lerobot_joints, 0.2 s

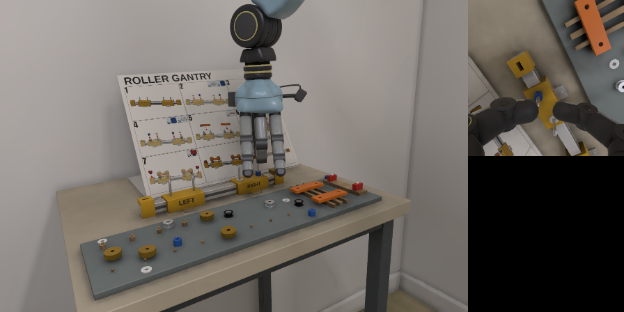R joints 45 56 15 81 -18 45 -123, 694 -464 70, 0 0 -100, -15 99 0, 15, tips 0 -21 158, 30 124 158, 0 18 161, -30 124 158. Torso joints 621. Camera 618 261 272, 18 -95 -26, -98 -17 -5
{"j1.pos": 45.4, "j2.pos": 56.4, "j3.pos": 14.9, "j4.pos": 80.6, "j5.pos": -17.5, "j6.pos": 45.4, "j7.pos": -123.3, "grip.pos": 10, "thumb_x.pos": 0.0, "thumb_y.pos": -20.6, "thumb_z.pos": 157.9, "index_x.pos": 30.3, "index_y.pos": 123.7, "index_z.pos": 158.0, "middle_x.pos": 0.0, "middle_y.pos": 17.7, "middle_z.pos": 160.7, "ring_x.pos": -30.3, "ring_y.pos": 124.0, "ring_z.pos": 157.6, "t1.pos": 621.3}

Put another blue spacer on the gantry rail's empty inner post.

{"j1.pos": 45.9, "j2.pos": 52.7, "j3.pos": 16.3, "j4.pos": 88.4, "j5.pos": -19.6, "j6.pos": 41.9, "j7.pos": -126.8, "grip.pos": 10, "thumb_x.pos": 0.0, "thumb_y.pos": -20.7, "thumb_z.pos": 157.9, "index_x.pos": 30.3, "index_y.pos": 124.2, "index_z.pos": 157.7, "middle_x.pos": 0.0, "middle_y.pos": 17.8, "middle_z.pos": 160.6, "ring_x.pos": -30.3, "ring_y.pos": 125.1, "ring_z.pos": 156.5, "t1.pos": 621.0}
